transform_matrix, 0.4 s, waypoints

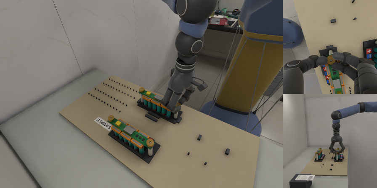R 738 -382 96, 0 0 -100, 92 -40 0, 11, tips 0 -18 157, 15 16 160, -15 16 160. Base. Camera 1147 -312 529, -64 -37 -67, -46 88 -5
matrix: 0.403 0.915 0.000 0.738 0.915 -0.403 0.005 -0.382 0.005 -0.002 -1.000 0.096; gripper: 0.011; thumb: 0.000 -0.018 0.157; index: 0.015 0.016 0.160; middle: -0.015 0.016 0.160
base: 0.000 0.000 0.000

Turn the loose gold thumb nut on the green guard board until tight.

matrix: 0.463 0.886 -0.003 0.738 0.886 -0.463 0.001 -0.382 0.000 -0.003 -1.000 0.096; gripper: 0.000; thumb: 0.000 -0.015 0.156; index: 0.015 0.013 0.158; middle: -0.015 0.012 0.158
